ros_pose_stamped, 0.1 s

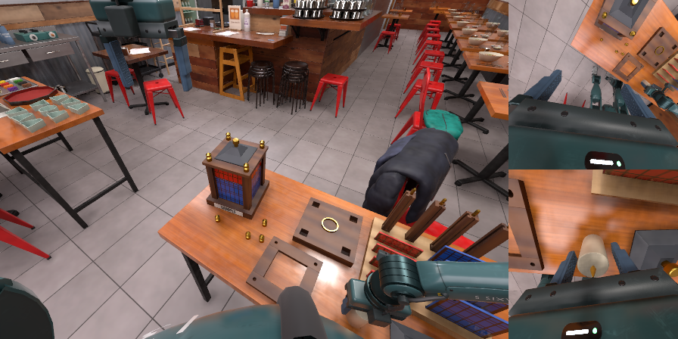R 305 -216 45, 0 0 -100, -5 -100 0, 64. L 476 263 510, 0 0 -100, 0 -100 0, 110. Base. Camera 112 14 647, 74 13 -66, 17 -99 0
right_pose: {position: {x: 0.3047, y: -0.2156, z: 0.0450}, orientation: {x: 1.000, y: -0.023, z: -0.002, w: 0.001}}
right_gripper: {position: 0.0636}
left_pose: {position: {x: 0.4763, y: 0.2630, z: 0.5100}, orientation: {x: 1.000, y: 0.000, z: 0.000, w: 0.000}}
left_gripper: {position: 0.1100}
base: {forward: 0.0000, left: 0.0000, turn_left: 0.000}

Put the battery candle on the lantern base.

right_pose: {position: {x: 0.3047, y: -0.2155, z: 0.0450}, orientation: {x: 1.000, y: -0.024, z: -0.002, w: 0.001}}
right_gripper: {position: 0.0236}
left_pose: {position: {x: 0.4763, y: 0.2630, z: 0.5101}, orientation: {x: 1.000, y: 0.000, z: 0.000, w: 0.000}}
base: {forward: -0.0002, left: -0.0001, turn_left: 0.000}
